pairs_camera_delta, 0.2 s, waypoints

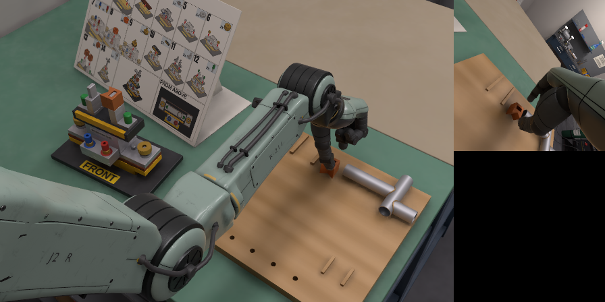R 211 1 1020, 18 75 63, 54 -62 58, 25, tips 19 26 149, 20 86 150, 8 53 89, -13 48 80. Base. Camera 819, -1 -69 -73

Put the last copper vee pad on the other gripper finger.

position x=-5 y=+7 z=+14 grip=-1 thumb thumb_x=+0 thumb_y=+1 thumb_z=+0 index index_x=+1 index_y=+0 index_z=+0 middle middle_x=+0 middle_y=+0 middle_z=+0 ring ring_x=+0 ring_y=+0 ring_z=+0 | base forward=+0 left=+0 turn_left=+0.0
